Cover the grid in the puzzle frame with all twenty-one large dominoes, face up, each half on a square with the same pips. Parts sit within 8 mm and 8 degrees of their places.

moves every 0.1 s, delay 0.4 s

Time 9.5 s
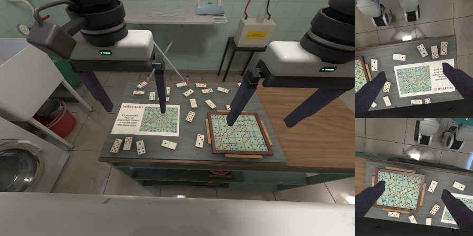C554 R549567292500600500400500502128e620511269 L474567302500600500400500502128e400508288 E502555

hold
E490500
E466500
E433500
E401500
E379500
E372500
E381500
E406500
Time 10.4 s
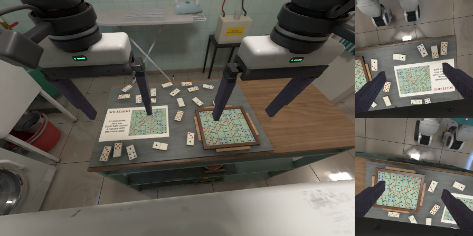C554 R537567300500600500401500484128e611511289 L461567297500600500401500485128e392508270 E492555

E441500
hold
hold
hold
hold
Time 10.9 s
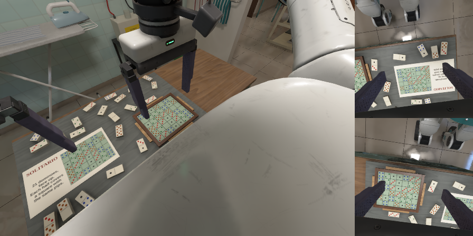C554 R490567308500600500429500430128e556511343 L430567261500600500429500430128e389508199 E456555

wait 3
B500500496
B500500489
B499500480
B499500472
R501500500 B499500464
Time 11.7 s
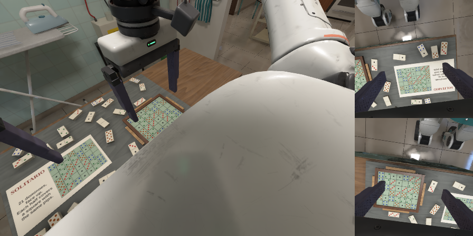C554 R485567308500600500433500425128e549511346 L429567257500600500433500426128e392508192 E452555

L500500501 B499500456
B499500449
B499500443
L501500500 B498500438
R501500500 B498500433
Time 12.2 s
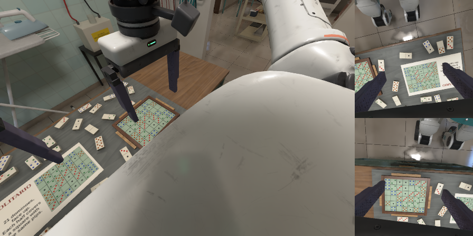C554 R485567308500600500433500425128e547511347 L429567257500600500433500426128e392508190 E452555

B498500428
B498500424
B498500422
B498501421
B498501420
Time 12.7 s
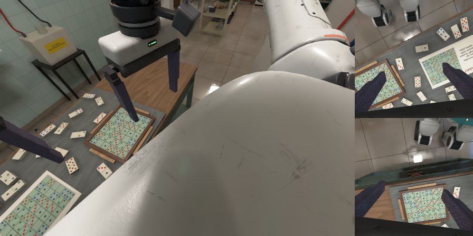C554 R486567308500600500433500425128e546511347 L429567257500600500433500426128e392508189 E452555

L500500500 B498500420
B498500421
B498500423
B498500426
B498500430
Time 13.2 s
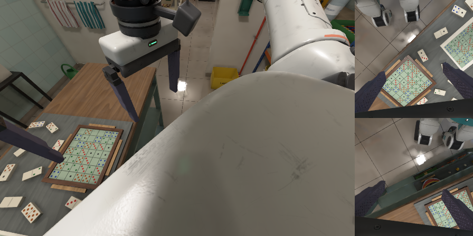C554 R486567308500600500433500425128e545511347 L429567257500600500433500426128e393508189 E452555

B498500435
B499500440
B499500446
R499500500 B499500452
B499500460
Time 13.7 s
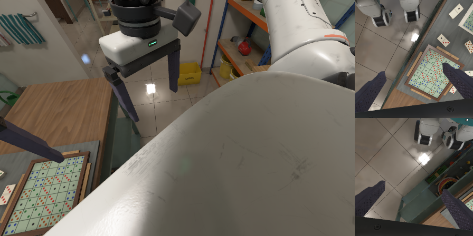C554 R486567307500600500433500425128e546511347 L429567257500600500433500426128e392508189 E452555

L499500499 B499500468
L499500499 B499500476
B500500484
R499500500 B500500492
B501500498
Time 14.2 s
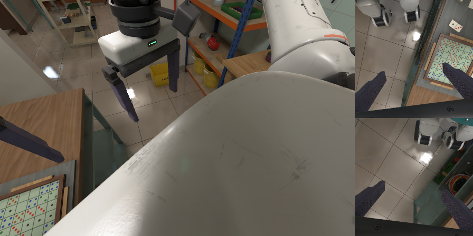C554 R485567308500600500433500425128e548511346 L429567257500600500433500426128e392508191 E452555

B503500500
hold
B504500495
B512500482
B521500467
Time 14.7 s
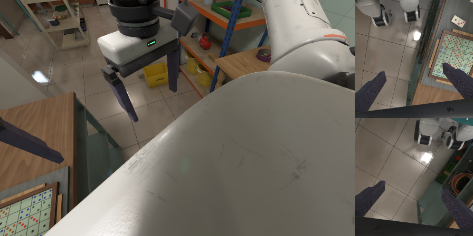C554 R485567308500600500433500425128e549511346 L429567257500600500433500426128e392508192 E452555

R499501502 B524499462
B519499470
hold
L501499497
hold
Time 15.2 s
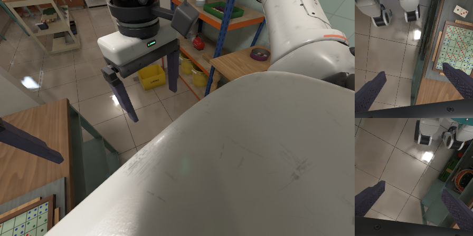C554 R485567308500600500434500425128e548511346 L429567257500600500433500426128e393508189 E452555

hold
hold
hold
hold
E502500
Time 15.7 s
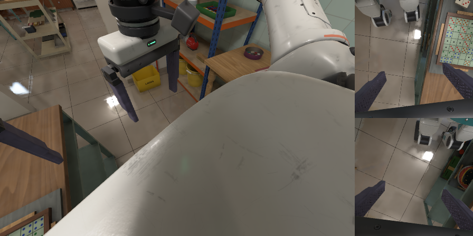C554 R485567308500600500433500425128e549511346 L428567257500600500433500426128e391508192 E452555

E515499
E539497
E568494
E597491
E623489
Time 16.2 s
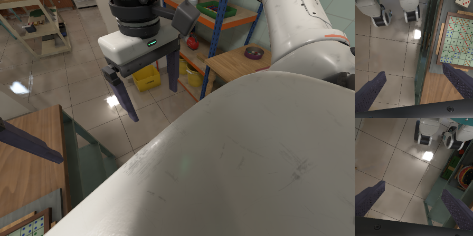C554 R486567308500600500433500426128e550511346 L429567257500600500433500426128e391508192 E453555

E643487
E656486
E661485
E659485
E649486
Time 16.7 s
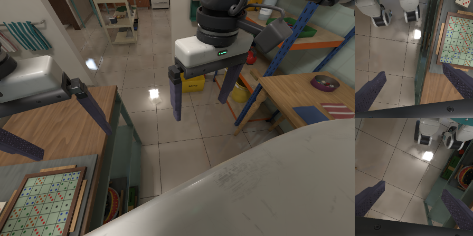C552 R522568306500600500407500463128e596512311 L448568286500600500407500464128e386509245 E479552

E632488
E608491
E579493
E547496
hold
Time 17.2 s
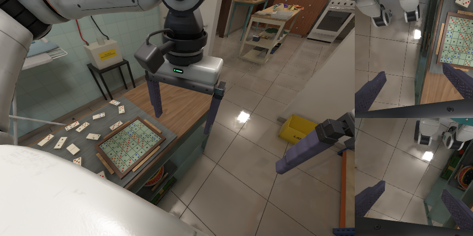C547 R572569262500600500412500547128e624513210 L509570305500600500412500547128e437511326 E528548

hold
hold
hold
hold
hold
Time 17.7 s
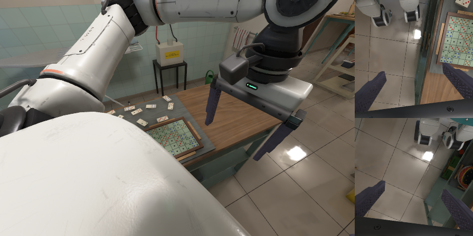C545 R579570236500600500433500574128e610514168 L534570298500600500433500574128e474511341 E548546

L495502511500500500460
L490506523500500500460
L484511536500500500460
L481515546
L478518552500500500460
L476520555500500500467e457519504
L476522555e460515500
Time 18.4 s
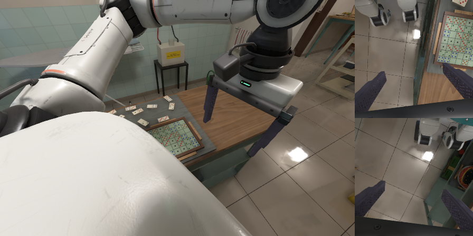C545 R579570235500600500433500574128e610514168 L532572302500600500433500575128e470514343 E549546

L476523555
L476524556
L477525556
L477525555
L477526555
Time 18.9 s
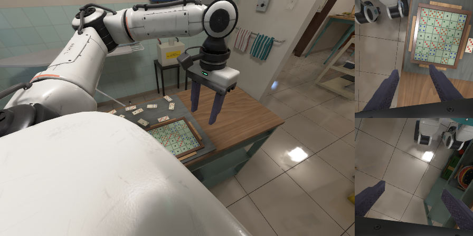C545 R579570235500600500433500574128e610514168 L520582330500600499434501575068e447524346 E549546

L477527556
L477527556e496504499
L477527556502501500500
L478526556
L478527556
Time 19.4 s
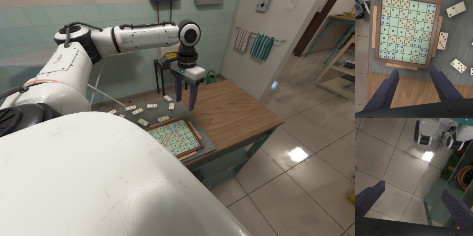C545 R579570235500600500433500574128e610514168 L507596361500600498434501575068e433532344 E549546

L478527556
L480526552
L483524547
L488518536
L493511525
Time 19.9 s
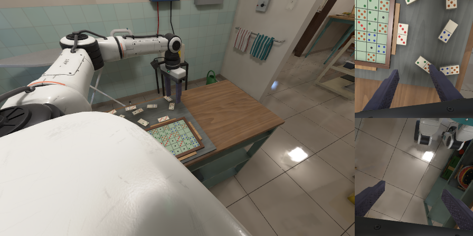C545 R579570235500600500433500574128e610514168 L493611392500600499434501575068e435536345 E549546

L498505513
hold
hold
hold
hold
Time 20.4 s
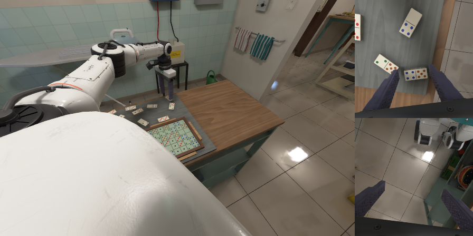C545 R579570235500600500433500574128e610514168 L483622414500600499434501575068e450543348 E549546

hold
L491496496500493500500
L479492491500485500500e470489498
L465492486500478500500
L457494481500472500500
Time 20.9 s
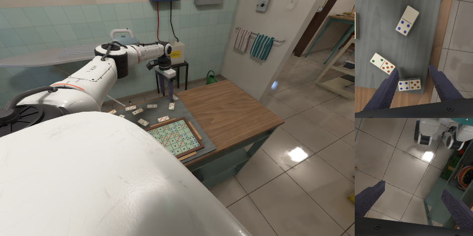C545 R579570235500600500433500574128e610514168 L483623415500600500434500575068e451543348 E549546

L452498479499467500500
L450500478499465499500
L448503477499465500500
L448505478499466500500
L452507479500467500500
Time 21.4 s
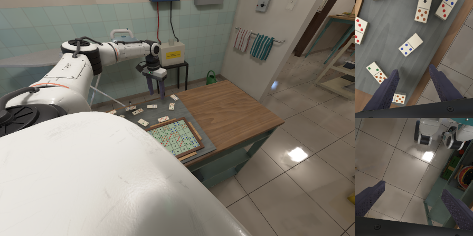C545 R579570235500600500433500574128e610514168 L467620407500600501411499545068e432539344 E549546

L457506481500470500500
L468505486499478500500
L479503491499486500500e489502489
L490502495499493500500e495502494
Le499501498
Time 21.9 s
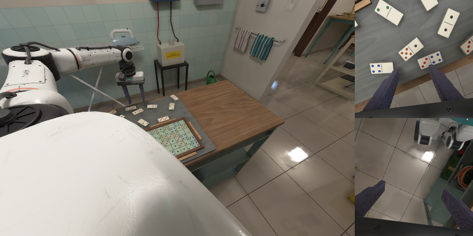C545 R579570235500600500433500574128e610514168 L439622395500600501402500481068e408539331 E549546

L500500500500500500500
hold
L500501500
L500509500
L501517501500501500500
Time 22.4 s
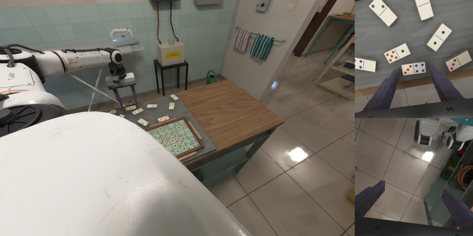C545 R579570235500600500433500574128e610514168 L431623392500600500407500463068e401538325 E549546

L501517501
L500512501500500500486
L499506500
hold
L500500500
hold
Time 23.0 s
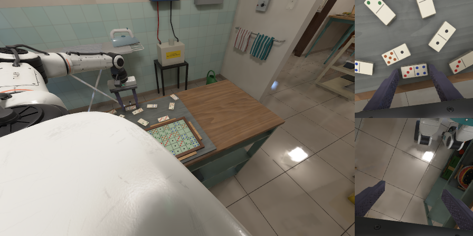C545 R579570235500600500433500574128e610514168 L431628392500600500407500464068e403538326 E549546

hold
L500498500
L500488500
L502478499500502500500
L508481494500509500500
L515490489500518500500
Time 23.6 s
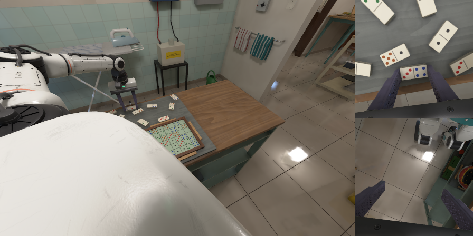C545 R579570235500600500433500574128e610514168 L431630392500600500407500464059e403539327 E549546

L525494483500530500500
L531495477499538501500
L536495474499543500500
L538497474500546499500
L538498473500546500500
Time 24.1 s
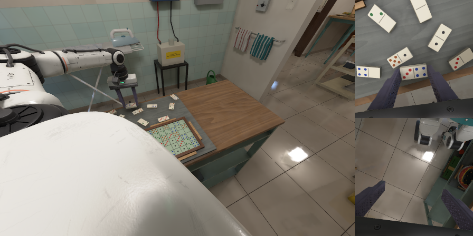C545 R579570235500600500433500574128e610514168 L435622390500600500403500478059e401538324 E549546

L538498472499546500500
L539499472499546500500
L539500473499546500500
L538501473499546500500
L538501473499546499500
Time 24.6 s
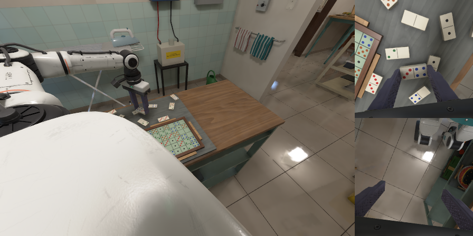C545 R579570235500600500433500574128e610514168 L454620376499600501418499557059e401537325 E549546

L539502473500547499500
Re500500501 L539502473500547500500e524500517
L538502473500546500500e527498518
L538501474500545499500e529498517
L536503474499543500500
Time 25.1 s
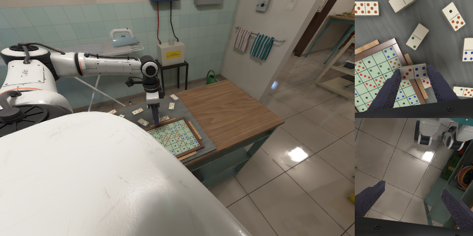C545 R579570235500600500433500574128e610514168 L476620361500600500493500600059e408539331 E549546

L533502477499539500500
L524502482499530499500
L516501489500519499500
L508500495500509499500
L502500498
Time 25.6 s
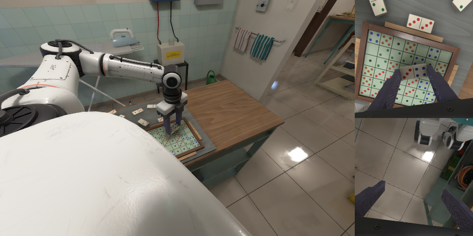C545 R579570235500600500433500574128e610514168 L497622346499600500572500569059e424539341 E549546

hold
hold
L499507500
L499513499
L500513499500501500500
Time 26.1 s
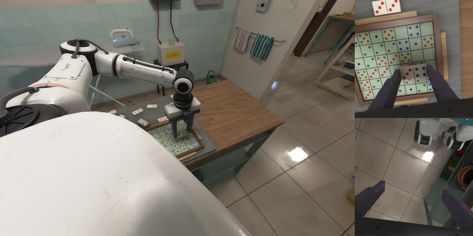C545 R579570235500600500433500574128e610514168 L505623340500600500591500542059e431540344 E549546

L500509500
L500505500
L500503500500500500510
hold
hold
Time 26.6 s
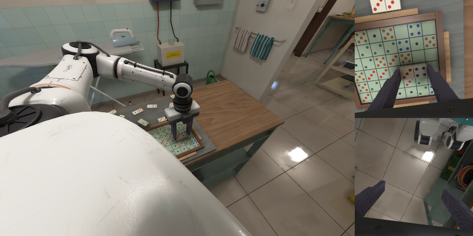C545 R579570235500600500433500574128e610514168 L505627340500600500591500542059e432541344 E549546

hold
hold
hold
hold
hold
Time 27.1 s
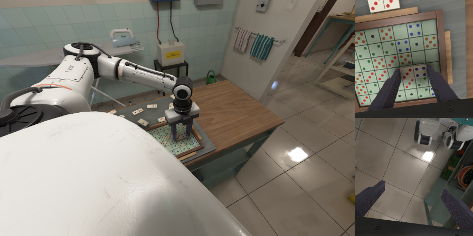C545 R579570235500600500433500574128e610514168 L505628340500600500591500541060e432541344 E549546

L500492500
L498484500500500500470
L489486501
L477491504
L462494507
L451494509
L444495510
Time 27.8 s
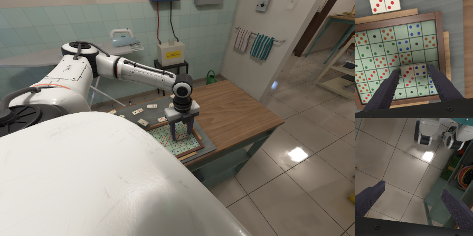C545 R579570235500600500433500574128e610514168 L504625340500600500591500541069e431540344 E549546

L442496510
L441498510e456499459
L441499510e461501457
Re501501500 L441499510e467501456
L441500511e473499458
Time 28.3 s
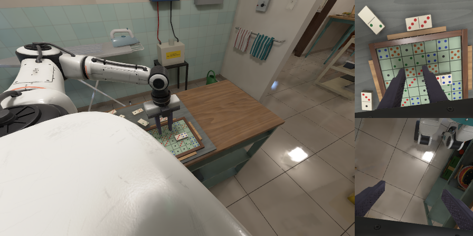C545 R579570235500600500433500574128e610514168 L482621344500600500591500541039e409539332 E549546

L441502511e478497461
L441502511e483498464
L441502511e487499468
L441502510e490499473
L441503510e493499478
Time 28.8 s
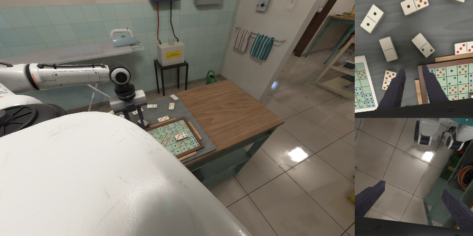C545 R579570235500600500433500574128e610515168 L449620349501600500591499541039e389539307 E549546

L441503511e495500483
L445503510e497500488
L451503509e499502493
L462502507
L475501505
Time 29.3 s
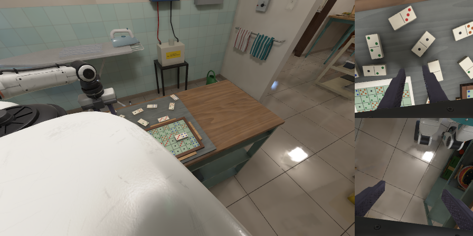C545 R579570235500600500433500574128e610515168 L416621355501600500591500541039e382538290 E549546

L488501502
hold
hold
hold
L503505503
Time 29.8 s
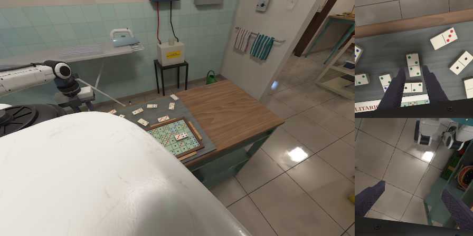C545 R579570235500600500433500574128e610515168 L393623359501600500591500541039e381538287 E549546

L504510505
L503511504
L501510502
L500510500
L500510500501500500486
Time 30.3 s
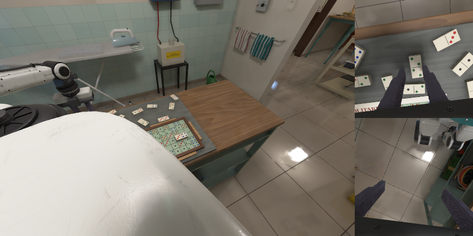C545 R579570235500600500433500574128e610515168 L392624360500600500591500541039e381538288 E549546

L500506500
hold
L500500500
hold
hold
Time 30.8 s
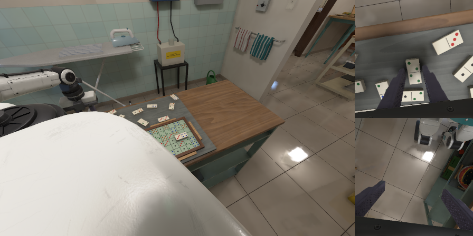C545 R579570235500600500433500574128e610515168 L393630361500600500591500541039e382540290 E549546

L500498500
L500488500
L502478499
L512481496
L525490493e501500499
L540495490e500500502
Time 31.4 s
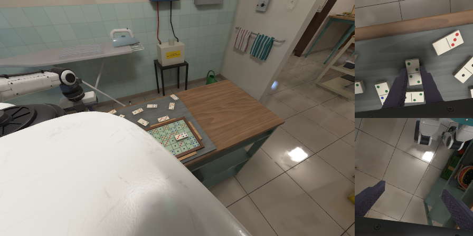C545 R579570235500600500433500574128e610515168 L393629361500600501591500541029e382540289 E549546

L552495487499500500500e501499506
L559495485e503499512
L562496485e504500517
L563498484e507501523
L563499484e511502530
